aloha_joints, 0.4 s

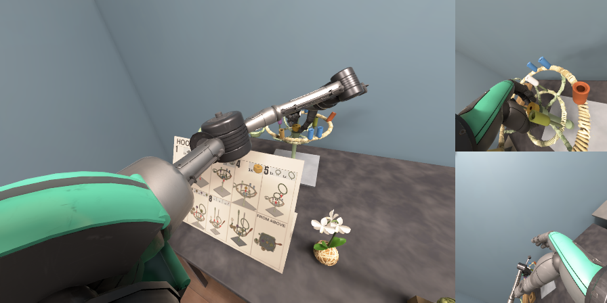R joints 35 63 19 121 -73 51 -99, 471 -223 535, 12 99 4, 99 -12 -5, 96, tips 15 -12 123, 21 106 124, 4 106 125, -13 107 122, -28 104 102. L joints 93 26 -71 55 25 -106 81, 686 332 204, -7 24 -97, -39 -90 -19, 28, tips 16 -25 124, 24 -69 125, 6 -68 125, -10 -40 66, -22 -39 60. Torso joints 180. Base. Head 48 28. Camera 153 68 520, 48 66 -57, 73 -67 -15
[1.627, 0.446, -1.242, 0.966, 0.445, -1.844, 1.419, 0.30, 0.016, -0.025, 0.124, 0.024, -0.069, 0.125, 0.006, -0.068, 0.125, -0.010, -0.040, 0.066, -0.022, -0.039, 0.060, 0.618, 1.103, 0.325, 2.104, -1.267, 0.893, -1.731, 1.00, 0.015, -0.012, 0.123, 0.021, 0.106, 0.124, 0.004, 0.106, 0.125, -0.013, 0.107, 0.122, -0.028, 0.104, 0.102, 0.180, 0.000, 0.000, 0.000, 0.843, 0.481]

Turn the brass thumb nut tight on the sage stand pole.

[1.614, 0.488, -1.239, 1.039, 0.450, -1.825, 1.393, 0.10, 0.016, -0.032, 0.122, 0.023, -0.064, 0.124, 0.006, -0.064, 0.124, -0.010, -0.041, 0.064, -0.021, -0.039, 0.058, 0.619, 1.103, 0.325, 2.105, -1.267, 0.893, -1.730, 1.00, 0.015, -0.012, 0.123, 0.021, 0.106, 0.124, 0.004, 0.106, 0.125, -0.013, 0.107, 0.122, -0.028, 0.104, 0.102, 0.180, 0.000, 0.000, 0.000, 0.842, 0.480]
